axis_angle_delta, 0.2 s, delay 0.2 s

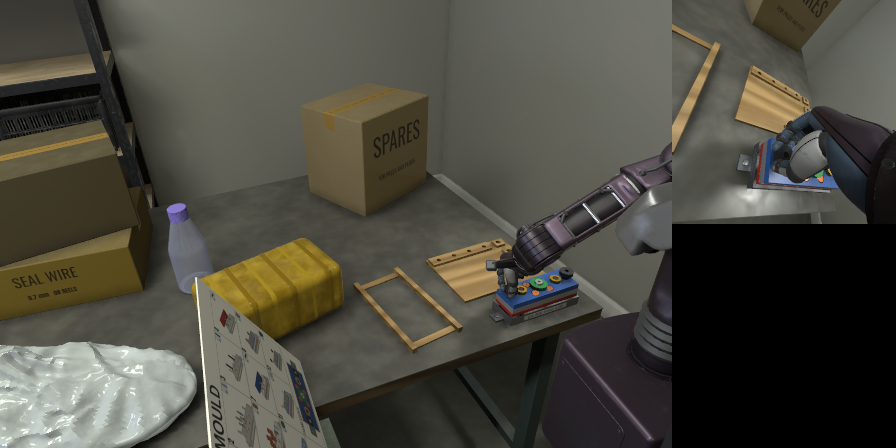R 457 -63 74, 0 0 -100, 96 -26 1, 13, tips 8 24 104, 20 43 103, 2 57 105, -9 36 47, -18 35 43. Base. Camera -256 405 741, 84 -14 -52, -20 -98 -7

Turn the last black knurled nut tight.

position: 0.1 -0.1 0.0; rotation: -0.13 0.87 -0.48 0.1; gripper: 3.8; thumb: 0.3 -1.2 0.0; index: 0.2 1.9 0.1; middle: 0.0 1.1 0.0; ring: 0.0 -0.1 0.3; little: 0.0 -0.2 0.2
base: 0.0 0.0 0.0
